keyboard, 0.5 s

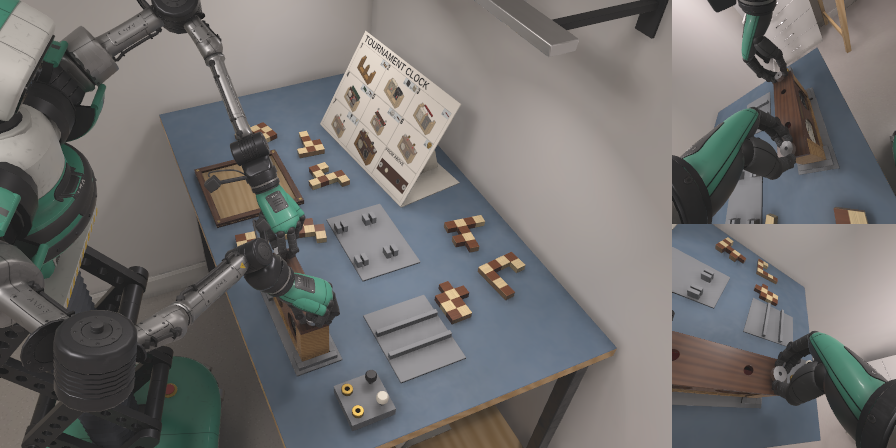R -44 960 727, -1 100 1, 100 0 8, 17, tips 15 28 124, 25 61 125, 6 59 125, -10 43 56, -22 42 51. L -120 960 905, 0 100 1, -61 -1 79, 17, tips 16 -31 124, 24 -63 125, 6 -64 125, -10 -42 56, -22 -42 51. Base. Camera 1096, 0 70 71, 100 0 0

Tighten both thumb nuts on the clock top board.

R> a1 f1 e22 x15 thumb 0 -3 1 index -1 1 0 middle 0 2 1 L> d1 r1 s3 e23 x15 ring 0 -1 0
